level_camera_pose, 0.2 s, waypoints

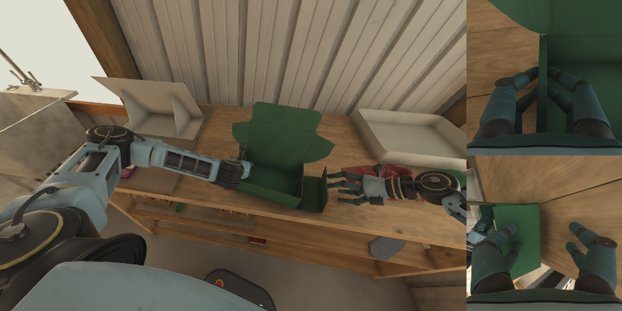R 368 492 283, -60 70 40, 67 70 -23, 76, tips 19 -48 131, 19 45 131, -19 45 131, -19 -44 131. L 36 505 400, 21 69 69, 95 4 -32, 4, tips 19 9 130, 19 -11 131, -19 -10 131, -19 10 131. Base. Head 22 48. Camera 1396, 0 74 67, 100 0 0
R592623321440570540567570477076t500500500i500500500m500500500r500500500 L509626350521569569595504468004t500500500i500500500m500500500r500500500 B500500500 E500500

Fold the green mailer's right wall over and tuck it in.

R581621325431553549551584482075t500501500r500497500 L509627350521568570595504468000t500479487i500535475m500535475r500466476 E499500
